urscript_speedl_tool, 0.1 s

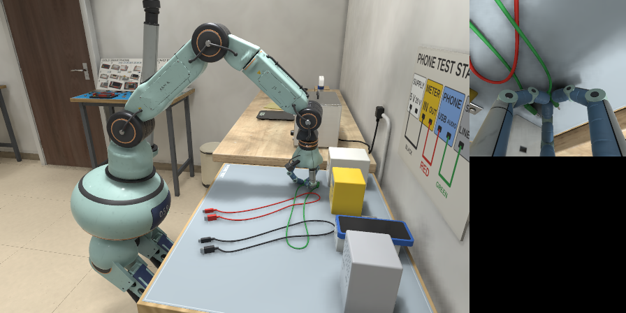R 230 486 928, 6 98 16, -20 -15 97, 4, tips 0 -5 133, 12 9 133, -9 5 132. Base. Camera 489, -1 38 93, 100 2 0

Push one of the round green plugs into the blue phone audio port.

speedl(in_tool([-0.005, 0.010, -0.048, 0.00, 0.00, 0.00]), a=5)
rq_move(255)
set_thumb([0.000, 0.000, 0.000])
set_index([0.000, 0.000, 0.000])
set_middle([0.000, 0.000, 0.000])
set_base([0.000, 0.000, 0.00])
